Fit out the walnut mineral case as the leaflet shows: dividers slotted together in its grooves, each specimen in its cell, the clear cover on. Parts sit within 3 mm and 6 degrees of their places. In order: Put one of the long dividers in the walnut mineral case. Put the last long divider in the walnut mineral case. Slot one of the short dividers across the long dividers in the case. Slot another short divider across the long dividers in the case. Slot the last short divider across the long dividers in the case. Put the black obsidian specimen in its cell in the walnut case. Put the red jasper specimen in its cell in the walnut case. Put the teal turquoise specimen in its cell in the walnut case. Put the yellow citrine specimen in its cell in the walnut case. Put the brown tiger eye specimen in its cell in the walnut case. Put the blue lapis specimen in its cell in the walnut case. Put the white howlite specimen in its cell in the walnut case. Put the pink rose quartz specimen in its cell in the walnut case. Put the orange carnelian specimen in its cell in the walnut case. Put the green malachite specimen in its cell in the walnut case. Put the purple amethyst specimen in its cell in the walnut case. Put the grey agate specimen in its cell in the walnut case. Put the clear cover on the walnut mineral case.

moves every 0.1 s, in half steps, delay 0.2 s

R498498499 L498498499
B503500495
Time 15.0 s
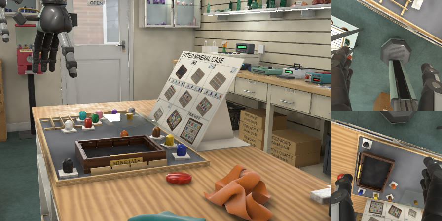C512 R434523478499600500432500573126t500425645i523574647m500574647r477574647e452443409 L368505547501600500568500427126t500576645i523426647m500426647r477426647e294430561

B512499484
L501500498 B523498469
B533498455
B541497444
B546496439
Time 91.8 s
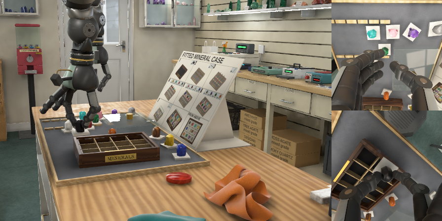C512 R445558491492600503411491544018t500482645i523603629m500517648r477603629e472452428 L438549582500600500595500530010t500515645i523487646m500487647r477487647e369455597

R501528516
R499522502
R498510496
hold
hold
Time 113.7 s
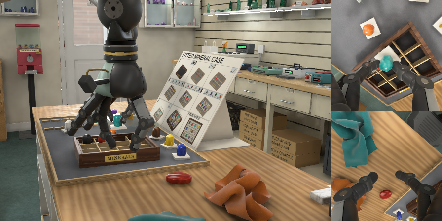C512 R480550415500600500412500548032t500474645i523603629m500524647r477603629e453457351 L468562505492600503589508456018t500518646i523397629m500482649r477397629e424457551

L496510502
L497502500
hold
hold
hold
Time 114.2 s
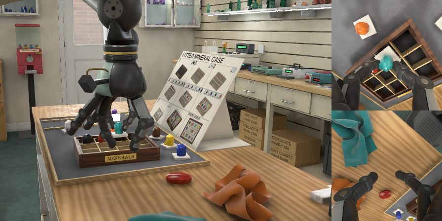C512 R480550415500600500412500548032t500474645i523603629m500524647r477603629e453457351 L468564505493600503589508456018t500518646i523397629m500482649r477397629e425460551

hold
L496498505
hold
hold
L496498502
hold
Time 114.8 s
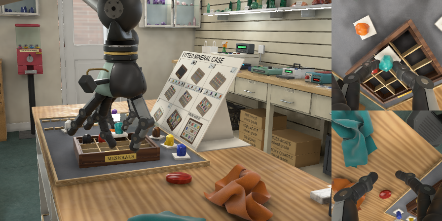C512 R480550415500600500412500548032t500474645i523603629m500524647r477603629e453457351 L468564506493600503589508456018t500518646i523397629m500482649r477397629e424460551

hold
L497502500
L497508500
L497512500
L497512500
L497516500
L496520502
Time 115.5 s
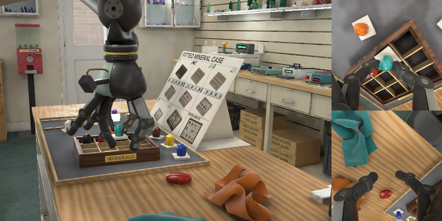C512 R480550415500600500412500548032t500474645i523603629m500524647r477603629e453457351 L468567506493600503589508456018t500518646i523397629m500482648r477397629e425461551

L495520504
L495520506t500500499
Lt500500498
Lt500498498m500517494
L496504505t500496497m500513495
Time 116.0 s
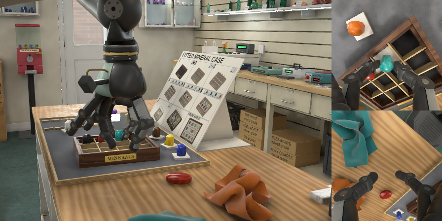C512 R480550415500600500412500548032t500474645i523603629m500524647r477603629e454457351 L468570505493600502589508456019t500521645i523397629m500485648r477397629e426464551

Lt500491497m500510496
Lt500487497m500509496
Lt500491499m500506498
Lt500499500m500503499
Lt500503500m500502500
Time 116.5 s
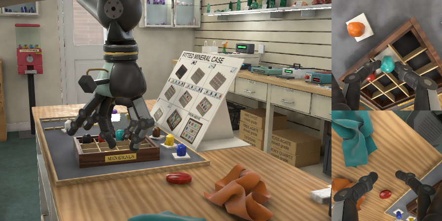C512 R480550415500600500412500548032t500474645i523603629m500524647r477603629e453457351 L468571505493600502589507456019t500520644i523397629m500483648r477397629e426464551

L495502504m500502499
Lt500503500m500501499
Lt500503500m500500499
L499496502t500506500m500497499
L496480502t500509501m500493499
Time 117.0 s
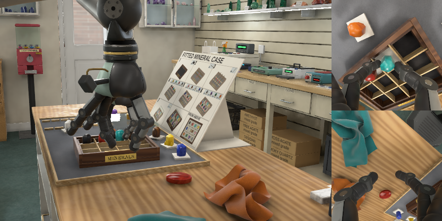C512 R480550415500600500412500548032t500474645i523603629m500524647r477603629e453457351 L467571506493600502589507456022t500522644i523397629m500483648r477397629e426464551

L499466502498496499500m500493499
L506458502498486499500t500503501m500496500
L516460505500472500500t500499500
L528476506502456501500t500497500
L538494506500444500500t500497500
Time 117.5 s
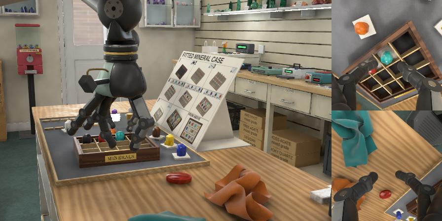C512 R480550415500600500412500548032t500474645i523603629m500524647r477603629e453457351 L470563506493600501594507466036t500529645i523397629m500476647r477397629e424460552

L541500509500440500500t500497500
L540498510500440500500m500501500
L537498508500442500500e511504476
L537498508501440498500e511500473
L540496508501440498500e511510476
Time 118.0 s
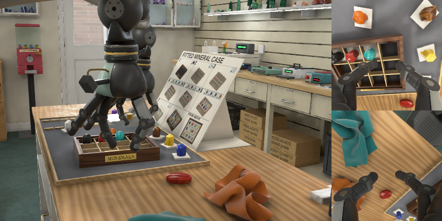C512 R480550415500600500412500548032t500474645i523603629m500524647r477603629e453457351 L481562508492600497597509521032t500526645i523397629m500476647r477397629e427464548

L540500508500440500500
L540500510500440500500
L538502509500440500500e512516471
L538504509501440498500e512514469
L540504508500442497500
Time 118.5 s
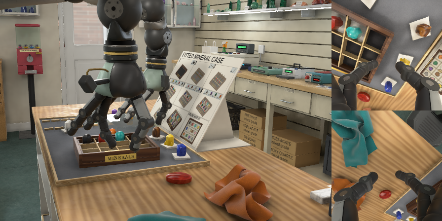C512 R480550415500600500412500548032t500474645i523603629m500524647r477603629e453457351 L493562510494600493570509571031t500526645i523397629m500477647r477397629e430468542

L537506508500444497500
L532504507501450498500
L524504505500462500500
L512500504500478500500
L502500501500490500500
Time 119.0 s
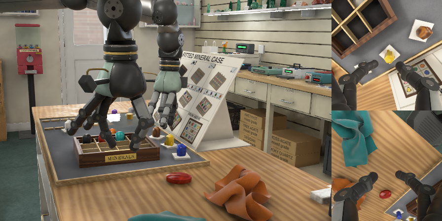C512 R480550415500600500412500548032t500474645i523603629m500524647r477603629e453457351 L503564512498600491526509596031t500526645i523397629m500477647r477397629e433474534

L496498502
hold
hold
hold
hold
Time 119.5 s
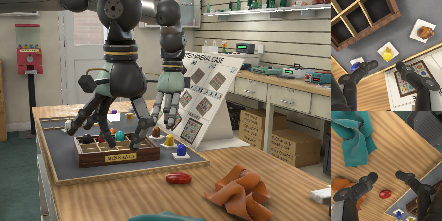C512 R480550415500600500412500548032t500474645i523603629m500524647r477603629e453457351 L503564512498600491524509597031t500526645i523397629m500477647r477397629e433475533

L496498499
hold
hold
L493512500m500499500
L493526500t500502500m500497500
L494536501
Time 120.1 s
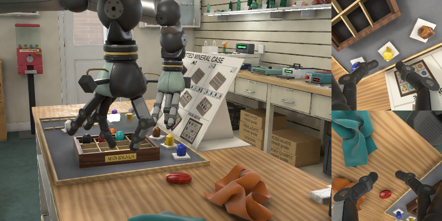C512 R480550415500600500412500548032t500474645i523603629m500524647r477603629e453457351 L503566511498600491524509597031t500526645i523397629m500476647r477397629e433475533

L494538501
L494528501
L496518502
L496508502
L494502501
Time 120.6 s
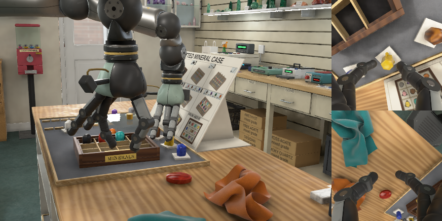C512 R480550415500600500412500548032t500474645i523603629m500524647r477603629e453457351 L503574511498600491524509597036t500527645i523397629m500474647r477397629e433481532

hold
hold
Lt500491500m500508500
Lm500511500
Lt500492500m500511500
Lm500508500
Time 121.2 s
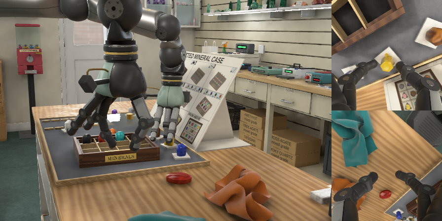C512 R480550415500600500412500548032t500474645i523603629m500524647r477603629e453457351 L503574511498600491524509597025t500522645i523397629m500479647r477397629e433481532

Lt500495500m500510499
Lt500493499m500514497
Lt500490498m500516495
Lt500488497m500518493
Lt500486495
Lt500485494
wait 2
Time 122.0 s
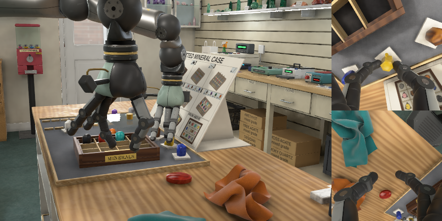C512 R480550415500600500412500548032t500474645i523603629m500524647r477603629e453457351 L503574511498600491524509597018t500519646i523397629m500483649r477397629e433481532

L494484501
L492466501
L480444500500504500500t500501500m500504498
L461432498500508500500t500502500m500507496e485444549
L438438498498514499500t500502500m500508496e474436571
